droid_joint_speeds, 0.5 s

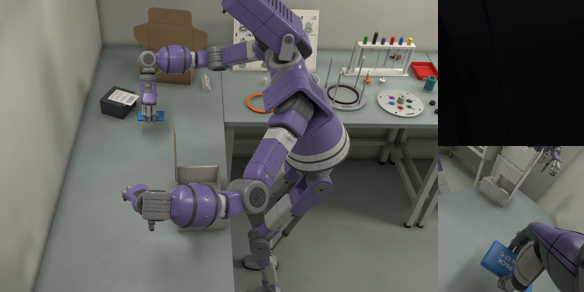R joints 66 34 -35 66 84 -89 -79, 523 -210 897, 0 0 -100, -5 100 0, 54, tips 15 12 124, 21 81 126, 4 82 125, -12 81 122. L joints 63 53 2 64 88 -103 -67, 490 443 1063, 9 -16 -98, -50 85 -19, 96, tips 15 12 123, 21 -104 125, 4 -106 125, -13 -107 122. Torso joints 479. Base. Camera 336 1347 2137, -4 -74 -67, -100 2 4

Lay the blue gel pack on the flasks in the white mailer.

[-0.28, 0.10, 0.02, 0.70, -0.02, 0.08, 0.48, 0.59, 0.000, -0.003, 0.002, 0.000, 0.000, 0.000, 0.000, 0.000, 0.000, 0.000, 0.000, 0.000, 0.00, 0.00, 0.00, 0.00, 0.00, 0.00, 0.00, 0.00, 0.000, 0.000, 0.000, 0.000, 0.000, 0.000, 0.000, 0.000, 0.000, 0.000, 0.000, 0.000, 0.000, 0.000, 0.000, 0.000]
